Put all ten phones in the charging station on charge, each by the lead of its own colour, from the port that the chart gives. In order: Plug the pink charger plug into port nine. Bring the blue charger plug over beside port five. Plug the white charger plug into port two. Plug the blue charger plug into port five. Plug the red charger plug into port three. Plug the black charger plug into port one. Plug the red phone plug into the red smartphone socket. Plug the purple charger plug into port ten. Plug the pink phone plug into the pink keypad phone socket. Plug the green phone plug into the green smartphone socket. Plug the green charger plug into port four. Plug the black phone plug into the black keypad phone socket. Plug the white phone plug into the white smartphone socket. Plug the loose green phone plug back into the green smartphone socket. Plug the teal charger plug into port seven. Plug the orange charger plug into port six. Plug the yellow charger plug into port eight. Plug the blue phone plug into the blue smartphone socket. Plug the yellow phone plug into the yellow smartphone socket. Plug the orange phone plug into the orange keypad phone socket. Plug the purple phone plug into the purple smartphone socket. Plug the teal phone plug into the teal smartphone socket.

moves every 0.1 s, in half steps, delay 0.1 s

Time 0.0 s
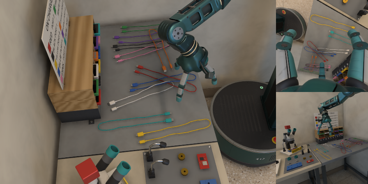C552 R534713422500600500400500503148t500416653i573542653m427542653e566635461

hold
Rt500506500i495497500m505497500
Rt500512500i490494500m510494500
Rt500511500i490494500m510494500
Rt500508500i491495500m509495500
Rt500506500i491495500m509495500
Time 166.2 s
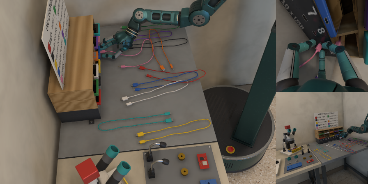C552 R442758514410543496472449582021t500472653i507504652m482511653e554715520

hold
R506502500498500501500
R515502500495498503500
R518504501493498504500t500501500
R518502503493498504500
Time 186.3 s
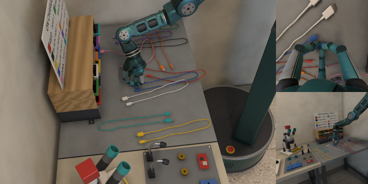C552 R480765467491600498433495574013t500481654i507504650m486508653e534683497

Rt500495499i513508502m494504500
Rt500497499i515509503m496502500
Rt500500499i514508504
Ri504502501
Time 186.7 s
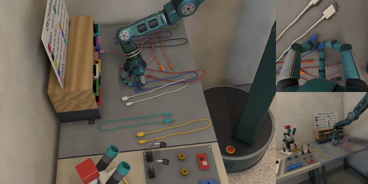C552 R481766467491600498433495574031t500477653i523513653m481511653e534683497

Rt500501499i498499500
Ri496498500
hold
hold
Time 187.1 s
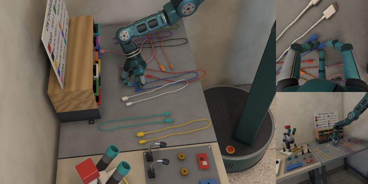C552 R481766467491600498433495574028t500478652i520511653m481511653e534683497

R500494500
R500484500
R502470501
R502458501
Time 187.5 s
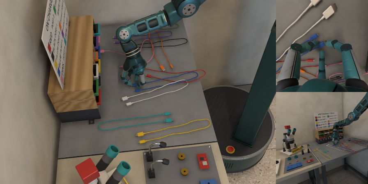C552 R481762467491600498433495574028t500478652i519511653m481511653e535685497

R500452500
R500454500
R500472500
R502490501
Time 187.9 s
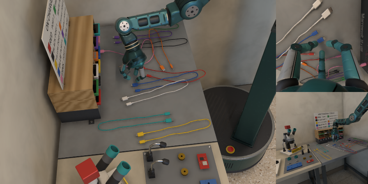C552 R481754467491600498433495574028t500478652i519511653m481511653e538688498

hold
hold
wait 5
Rt500498501i496498500m499501500
hold
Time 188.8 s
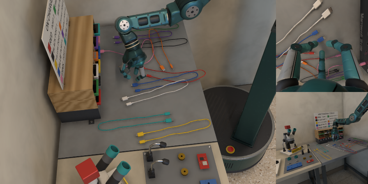C552 R481753467491600498433495574027t500477653i518510653m480511653e538688498

Rt500499500
hold
hold
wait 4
R500518500
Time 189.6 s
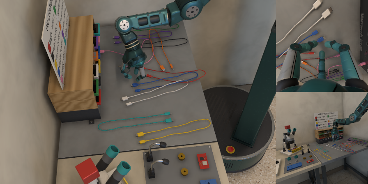C552 R481753467491600498433495574026t500477652i515509653m480512653e538688498

R498536499
R498544499
R498540499
R500534500500502500500
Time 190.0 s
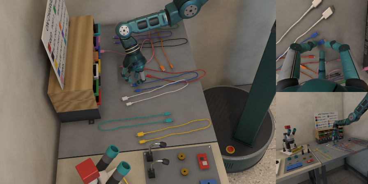C552 R481762467491600498433495574026t500477652i515509653m480512653e535685497

R500526500
R500516500
R500508500
R500506500
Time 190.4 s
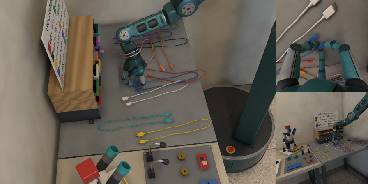C552 R481766467491600498434495575026t500477652i515509652m480512653e533683497

Ri500500499
R502504501
Ri502501500
Ri502501501
Ri502501502
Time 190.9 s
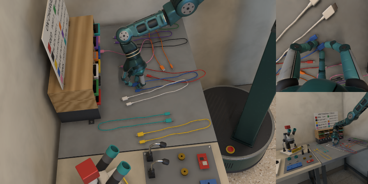C552 R480766467491600498434495575026t500477652i516509652m480512653e533683497

Rt500507500i501500502m505497501
Ri499500502
Rm505497500
Rm505497499
Rt500503500i501500501
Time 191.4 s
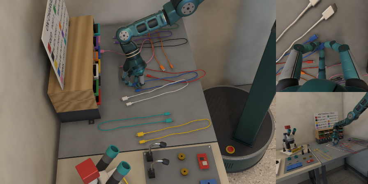C552 R480765467491600498434495575018t500483653i515508653m485509653e533683497

Rt500504500i501501500m507496498
Rt500506499i502501499m508495497
Rt500506498i502501499m509495496
Rt500506497i502501499m510494495
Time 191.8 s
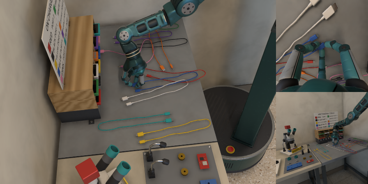C552 R481766467491600498434495575017t500484654i516509652m486508654e533683497

Rt500506496i501501500
hold
Rt500500499i497498501m502499499
Ri495497501
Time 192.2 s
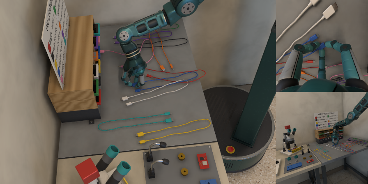C552 R480766467491600498434495575018t500483652i516509652m486508653e533683497

Rt500502500
R504498501t500503499
R504492501t500505499
R502480501t500506498i499499499
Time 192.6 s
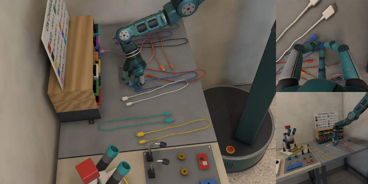C552 R481765467491600498434495575016t500483653i513507653m485509654e534684497

R500472500t500501500i503502500
R502480501t500501499
hold
R500500500t500502498
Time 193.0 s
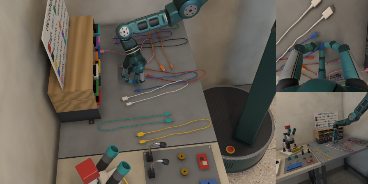C552 R481761467491600498434495575018t500483653i515509653m485509654e536686497

Rt500503498
Rm502499499
Rt500501501
Ri495497500
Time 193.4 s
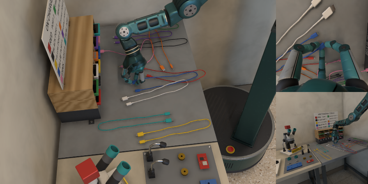C552 R481761467491600498434495575018t500483652i516509653m485509654e536686497

hold
Rt500503500i495497500
Rt500504499i496498500
Rt500505498
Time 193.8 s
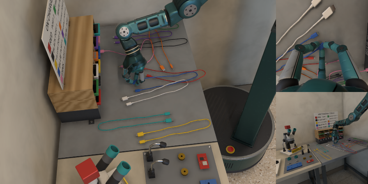C552 R481761467491600498434495575014t500484654i511506653m485509654e536686497

Rt500505496
hold
hold
hold
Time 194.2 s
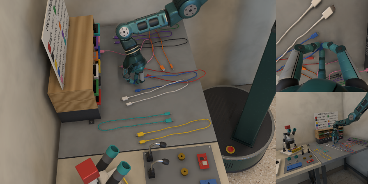C552 R481761467491600498434495575013t500485651i509505653m484509654e536686497

R500498500499500502500
R500484500498500508500
R498470501496500515500
R495464503493500525500
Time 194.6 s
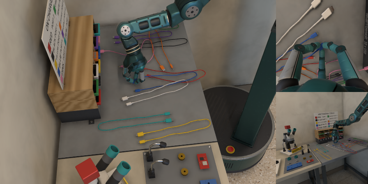C552 R480757467483599496435492575013t500486651i509505653m484509654e540690498

R491460504492502535500
R477442506491502539500
R462422510492504537500
R449414511495506532500
